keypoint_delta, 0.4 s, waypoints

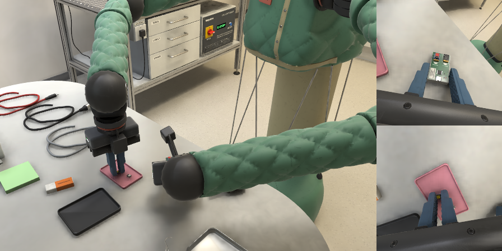R -167 556 646, 0 100 0, 85 0 53, 9. L -30 560 658, -13 57 81, 99 0 16, 35. Camera 577, 0 56 83, 100 -1 0

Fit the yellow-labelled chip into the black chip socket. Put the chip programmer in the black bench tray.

R500499502507500503493500494 L500500500465500494534500505
